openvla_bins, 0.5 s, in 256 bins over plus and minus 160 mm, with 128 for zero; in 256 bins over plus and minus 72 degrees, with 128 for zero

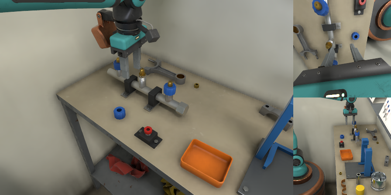R -46 -85 600, 0 75 66, -51 57 -65, 49. Camera 478, -1 -75 -66

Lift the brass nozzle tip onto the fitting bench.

141 133 153 128 128 128 114
